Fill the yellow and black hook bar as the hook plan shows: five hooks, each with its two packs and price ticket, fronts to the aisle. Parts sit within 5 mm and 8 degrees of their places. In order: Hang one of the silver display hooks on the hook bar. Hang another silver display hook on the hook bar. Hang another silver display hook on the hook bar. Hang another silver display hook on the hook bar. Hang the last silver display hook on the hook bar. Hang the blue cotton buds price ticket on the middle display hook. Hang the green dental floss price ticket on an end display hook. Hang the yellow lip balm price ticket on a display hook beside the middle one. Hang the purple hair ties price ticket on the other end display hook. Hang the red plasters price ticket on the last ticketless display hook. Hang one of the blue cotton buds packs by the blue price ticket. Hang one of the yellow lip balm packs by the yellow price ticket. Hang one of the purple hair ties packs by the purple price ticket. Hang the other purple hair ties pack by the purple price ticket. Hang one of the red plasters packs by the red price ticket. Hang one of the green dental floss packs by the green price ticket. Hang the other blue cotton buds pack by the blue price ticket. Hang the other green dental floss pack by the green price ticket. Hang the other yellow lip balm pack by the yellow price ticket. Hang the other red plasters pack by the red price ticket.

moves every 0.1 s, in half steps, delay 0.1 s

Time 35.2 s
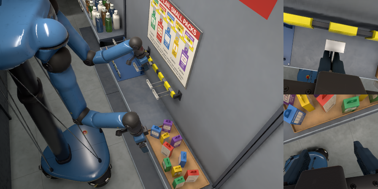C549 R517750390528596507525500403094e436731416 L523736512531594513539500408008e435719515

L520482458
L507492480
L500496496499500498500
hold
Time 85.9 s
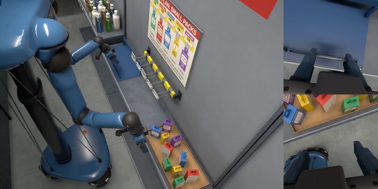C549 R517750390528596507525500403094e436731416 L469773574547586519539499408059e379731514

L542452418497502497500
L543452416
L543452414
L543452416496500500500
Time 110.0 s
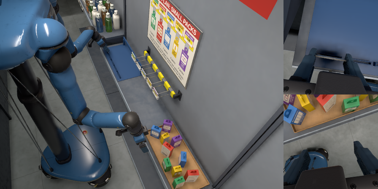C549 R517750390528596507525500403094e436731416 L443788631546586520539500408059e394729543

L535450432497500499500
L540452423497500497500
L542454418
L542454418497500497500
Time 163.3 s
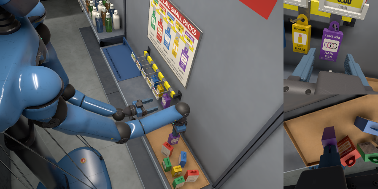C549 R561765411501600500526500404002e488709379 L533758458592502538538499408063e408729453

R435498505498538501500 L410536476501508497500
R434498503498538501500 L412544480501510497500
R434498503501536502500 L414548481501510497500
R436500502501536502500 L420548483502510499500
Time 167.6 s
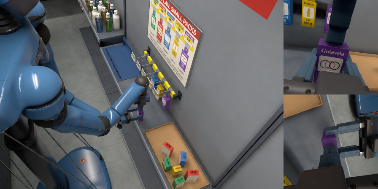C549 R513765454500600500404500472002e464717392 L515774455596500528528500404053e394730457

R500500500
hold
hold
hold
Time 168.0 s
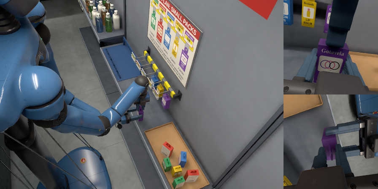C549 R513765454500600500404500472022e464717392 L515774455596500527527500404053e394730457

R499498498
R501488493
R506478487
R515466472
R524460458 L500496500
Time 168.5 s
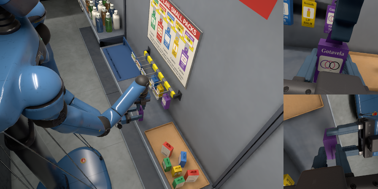C549 R514761452500600500404500472022e464718391 L515774455596500528528500404053e394730457

R539472441502490499500 L507488501500498500500
R552490427503480497500 L519476503500494500500
R559500418501478497500 L535454507500490500500
R562504414500478500500 L548436511500488500500
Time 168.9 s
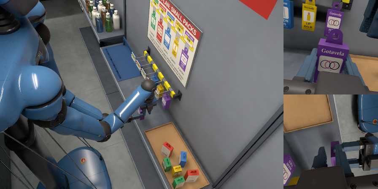C549 R523756438502600502407502463022e466719386 L517770455595500530530500405053e395730457

R562504414496476502500 L554434511500488500500
R563504416496476502500 L551444509500490500500
R563504416498478501500 L539462506500494500500
R562504414498478501500 L525482503500496500500
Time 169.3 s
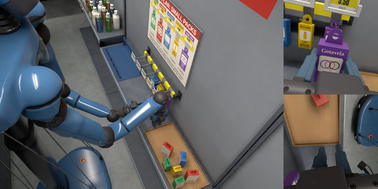C549 R537757419500600501415500447022e471720379 L529757457593500538538499407053e401729455

R561504415499476498500 L511494500
R558504420499476498500
R546502438500478500500
R529502460500480500500 L500498500
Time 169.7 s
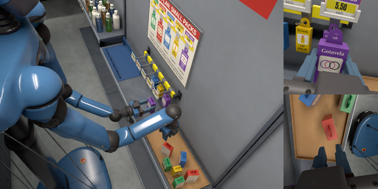C549 R550758400500600501426500433022e477718373 L531755457592500539539500408053e404729454

R512500482497486499500
R503498497
hold
hold
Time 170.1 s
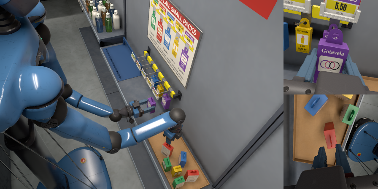C549 R553759397500600500432500427022e479717371 L531755457592500539539500408053e404729454

R500510500 L508500503
R499522498 L518498508
R497534499 L527498513
R498542501 L532500515
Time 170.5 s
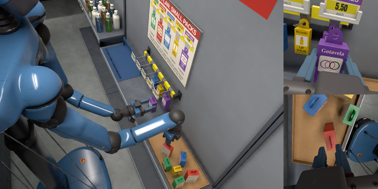C549 R553762397500600500432500427022e479717371 L534755459592500539539500408053e406729454

R501542502 L529500512
R500536500 L522502511
R497528499 L516506508
R497518499 L516504507
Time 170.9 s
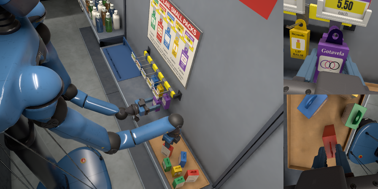C549 R553771397500600500432500427022e478718371 L540756461592500539539500408053e412728453

R500508500 L516504507
L513504506
L510504504
L505504502
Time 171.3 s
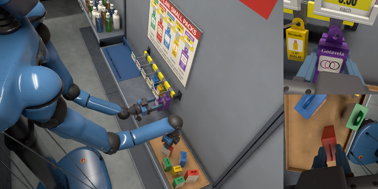C549 R553773397500600500432500427022e477718371 L543757463592500539539500408053e416727453

hold
hold
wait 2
R500500500502500499478 L500500500500502500510
hold
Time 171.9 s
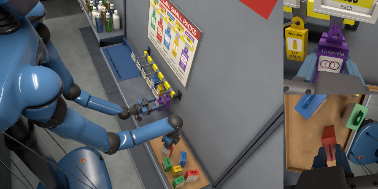C549 R553773397500600500432500427022e477718371 L544757463592500539539500408053e417727453

hold
hold
hold
hold
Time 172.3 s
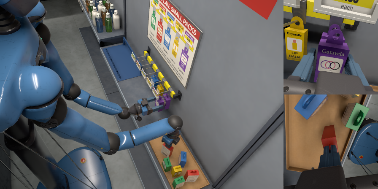C549 R553773397500600501432501427002e477719370 L544757463592500538538500408063e416727453

R500494500 L495500498
R500488500 L487500494
R500478500 L469500487
R498466501 L448500478
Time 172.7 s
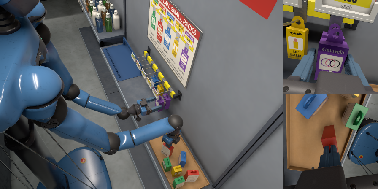C549 R553771397500600501432501427002e477718371 L542757462592500538538500408063e415727453

R498462501500492500500 L431506474500500500511
R498468501498478501500 L420518472500504500500
R499480498498454501500 L412532475499508498500
R500492500500426500500 L412542480501510497500
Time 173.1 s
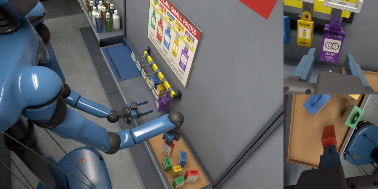C549 R553764397500600500442500419002e478718371 L525760456593501536536499407066e402729455

R500500500500408500500 L414548481502510499500
R500500500500402500500 L416548480500510500500
R500500500500400500500 L429540484500508500500
R500500500500400500500 L448528489500506500500
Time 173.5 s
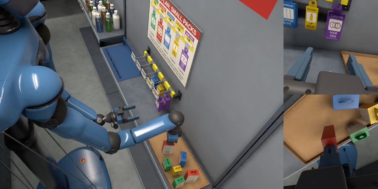C549 R553764397500600500508500400002e478718371 L506771452596500529529500404074e388729459

R500500500500402500500 L472516494500504500500
R500498500500400500500 L490508497
R494500507500414500500
R485500521499442498500
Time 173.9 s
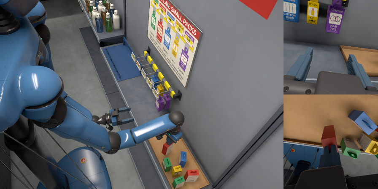C549 R553763397500600500574500433002e478718371 L501774451596500527527500404074e384729461

R469500545499460498500
R451500570500466500500 L498498501
R439500585500466500500
R437500590500466500500
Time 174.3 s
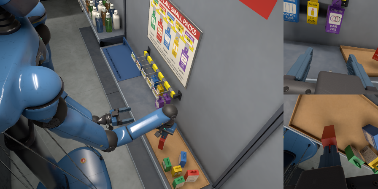C549 R544764409500600500592500460002e474719374 L501774451596500527527500404074e384729461

R436500588501466502500
R438500588501466502500
R438502588500466500500
R439500589502466499500
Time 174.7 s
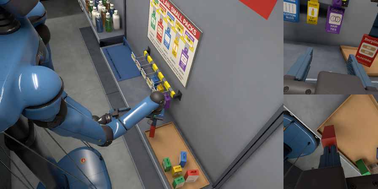C549 R531764429500600500599500485002e469720380 L501774451596500527527500404074e384729461

R437500590503466501500
R438500588501466502500
R448500573500466500500
R463500552500466500500
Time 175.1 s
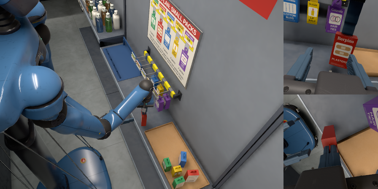C549 R517764449500600500599500512002e465718388 L501774451596500527527500404074e384729461

R478500531501474502500
R492498512503488501500
hold
hold
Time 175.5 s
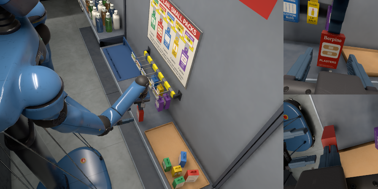C549 R513764455500600500596500527002e464717392 L501774451596500527527500404074e384729461

R500500500
L505500502
L515498505
L527496508503500501500
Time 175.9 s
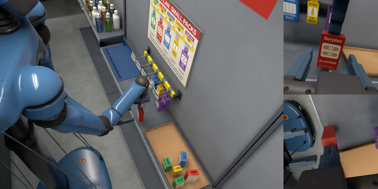C549 R513765455500600501596500527002e464717392 L502774451596500527527500404074e384729461

L539496510
L544498512
L541500511
L534500510
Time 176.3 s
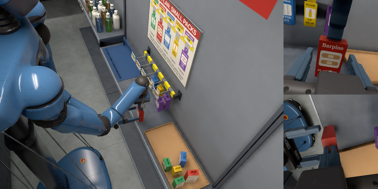C549 R513765454500600501596500527002e464717392 L511773454596500527527501404074e389729458

L525498507
L512500504
hold
L500498500
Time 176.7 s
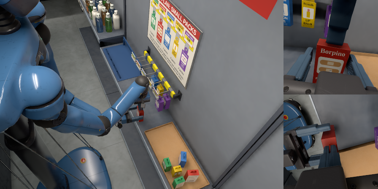C549 R513765455500600501596500527002e464717392 L515773455596500527527501404074e394730457

L500498500500500500479
hold
hold
hold
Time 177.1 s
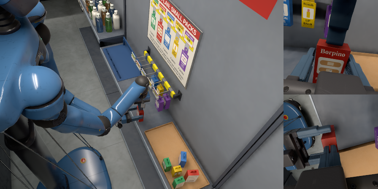C549 R513764455500600501596500527002e464717392 L515773455596500527527501404059e394730457

hold
hold
R500498500499500498520
hold
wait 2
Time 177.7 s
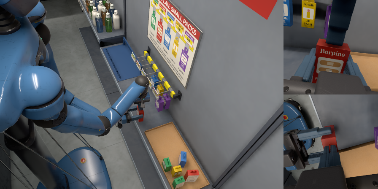C549 R513764455500600500596500527003e464717392 L515773455596500527527501404057e394730457

hold
R500500500
R499498498
R501490493
R506480487
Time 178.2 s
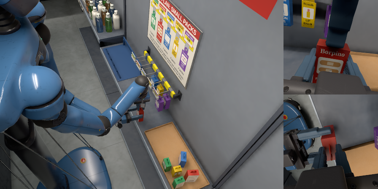C549 R513764454501600500596499527022e464717392 L515773455596500527527501404056e394730457

R512468476
R517462461 L499498503
R526472442 L496494517
R535488427502502499500 L493488535500498500500
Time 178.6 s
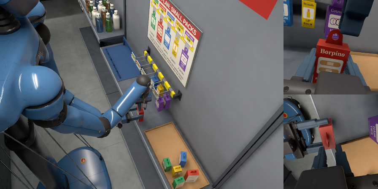C549 R516758449501600501596499527022e465718390 L515773455596500527527501404056e394730457

R542500418503502497500 L488480561500496500500
R544506411502502495500 L485472586499494498500
R544508411 L481470598499492498500
R544508411497502499500 L479468601500492500500
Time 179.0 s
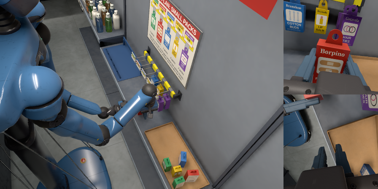C549 R524757431503600503597497526022e464722380 L513769468596500529529500404056e388729457

R544508411496502502500 L480468601500492500500
R544508411497502503500 L481468598499492498500
R540508417497502503500 L483470591499492498500
R536508425496502502500 L483474587500494500500
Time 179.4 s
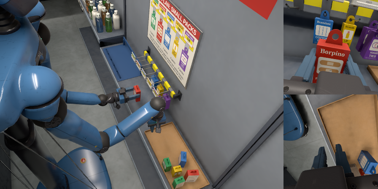C549 R534759411502600502597498524022e466723373 L509762491594500534534500406056e383729453

R535506427498502501500 L485476581500494500500
R536506425498502501500 L490480577
R538506422498502501500 L495482569499496498500
R541506419500504500500 L499488550
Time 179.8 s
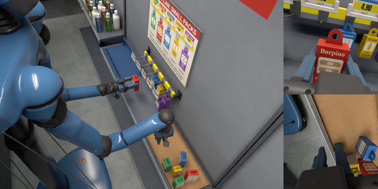C549 R542761394500600500597500523022e469722368 L506757509593500538538500407056e386729451

R540506423 L501494530
R528506441499502498500 L503496512
R515502464 L501498502
R507500484
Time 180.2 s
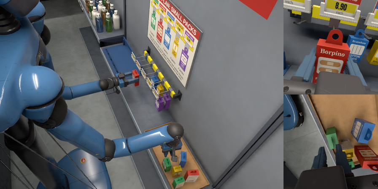C549 R550762378500600501598500521022e473721363 L507755516592500539539500408056e389729452

hold
hold
hold
R500504500 L508500503501500502500
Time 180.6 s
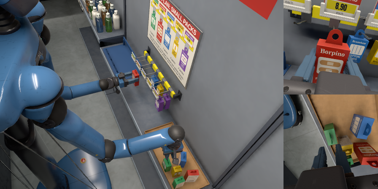C549 R551762376501600500598499521022e474721363 L506755516592500539539499408056e389729452

R500512500 L518498508
R500524500498498501500 L528498510499500503500
R501532502498496501500 L532498515
R501534502 L529500514499500503500
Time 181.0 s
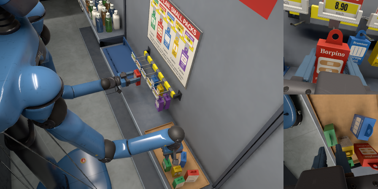C549 R551765376500600500598500521022e473721363 L510755518592501539539500408056e392730454

R501534502500498500500 L523502510
R500532500 L518504508
R499528498 L516504507
R499526498 L518502508
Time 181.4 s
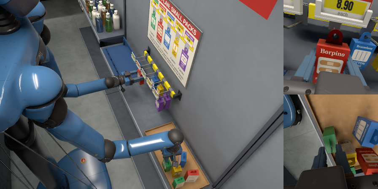C549 R551773377500600499597500523022e473722363 L516756520592502539539500408056e397730457

R500522500 L523502510
R500516500 L531502513
R500510500 L539500517
L541500516
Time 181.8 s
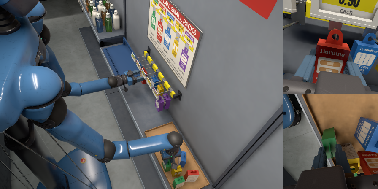C549 R551778376500600499597500523022e472722363 L521756523592502539539500408056e402729461

L538502515
R500500500 L526502511
L513502506
hold
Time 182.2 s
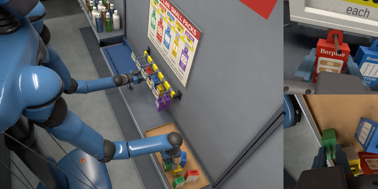C549 R551779376500600499597500523022e472722363 L529757526592502539539500408056e410728465

L500500500
hold
hold
R500500500500500500478 L498500501500500500511
hold
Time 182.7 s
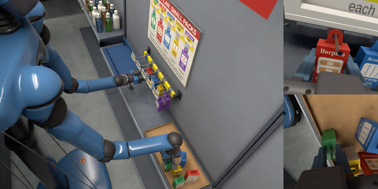C549 R551779376500600499597500523022e472722363 L530757526592502539539500408056e411728465

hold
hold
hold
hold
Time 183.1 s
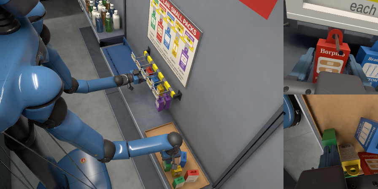C549 R551779376500600499597500523002e472722363 L530757526592502539539500408067e411728465

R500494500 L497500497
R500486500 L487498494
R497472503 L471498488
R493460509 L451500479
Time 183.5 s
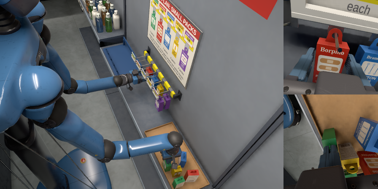C549 R551777377500600499597500523002e472722363 L528757525592502539539500408067e410728465

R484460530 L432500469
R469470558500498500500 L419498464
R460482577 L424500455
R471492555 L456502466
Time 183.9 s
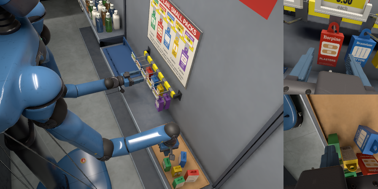C549 R546769386501600499597500524000e471722365 L512757518592503539539500408067e396730457

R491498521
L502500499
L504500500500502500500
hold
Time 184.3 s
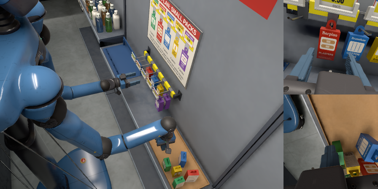C549 R544769391500600499597500524000e469723367 L509758515592502539539500408067e390729453

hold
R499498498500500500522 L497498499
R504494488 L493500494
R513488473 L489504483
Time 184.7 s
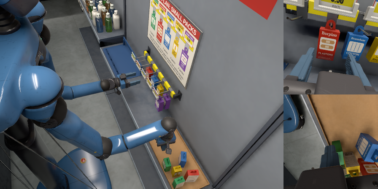C549 R544768390500600499597500524000e469723367 L509757515592502538538500408067e390729453

R524478452 L486508460500502500500
R529472439 L486514439500504500500
R523476450 L488516427501504497500
R512484467 L492518421501504497500
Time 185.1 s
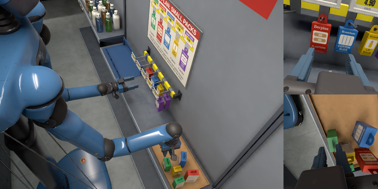C549 R549764380500600500597500524022e472722364 L506760505593502536537500407067e385729451

R508492482 L493520419500504500500
R504496494500500500500 L493522414500506500500
L493524408
L494524405501504497500
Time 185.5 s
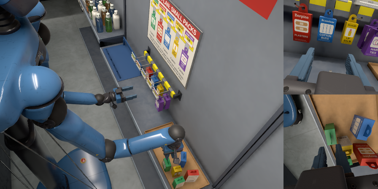C549 R551762376500600500597500524022e474721363 L504765486594501533533500406067e379728452

L494524405502506499500
L494524405500506500500
L493524408500506500500
L495522413499506498500
